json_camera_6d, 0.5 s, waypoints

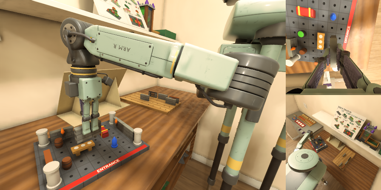R -163 90 396, -6 95 29, 75 23 -62, 14. Base. Camera 355, 6 -96 -28
{"arm": {"position": [-0.163, 0.090, 0.396], "rotation": [0.658, -0.185, 0.730, 0.751, 0.234, -0.618], "gripper": 0.014}, "base": [0.000, 0.000, 0.000]}

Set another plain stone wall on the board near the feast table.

{"arm": {"position": [-0.181, 0.112, 0.354], "rotation": [0.748, -0.145, 0.647, 0.661, 0.250, -0.708], "gripper": 0.000}, "base": [0.000, 0.000, 0.000]}
